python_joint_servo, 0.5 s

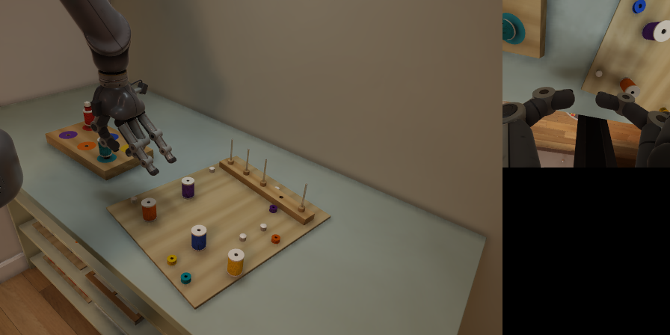R joints -44 42 -35 125 44 33 47, 475 93 140, 0 0 -100, 4 -100 0, 26, tips 0 -27 157, 30 122 159, 0 22 159, -30 120 161. Torso joints 897. Base. Camera -55 -521 606, 76 37 -53, 49 -87 8
arm.servo_j([-0.766, 0.729, -0.610, 2.185, 0.771, 0.579, 0.820])
arm.gripper.move(0.026)
arm.move_thumb(0.000, -0.027, 0.157)
arm.move_index(0.030, 0.122, 0.159)
arm.move_middle(0.000, 0.022, 0.159)
arm.move_ring(-0.030, 0.120, 0.161)
torso.move(0.897)
base.move(0.000, 0.000, 0.000)

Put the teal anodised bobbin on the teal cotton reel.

arm.servo_j([-0.400, 0.670, -0.486, 2.357, 0.961, 0.391, 0.418])
arm.gripper.move(0.029)
arm.move_index(0.030, 0.124, 0.157)
arm.move_middle(0.000, 0.025, 0.160)
arm.move_ring(-0.030, 0.126, 0.156)
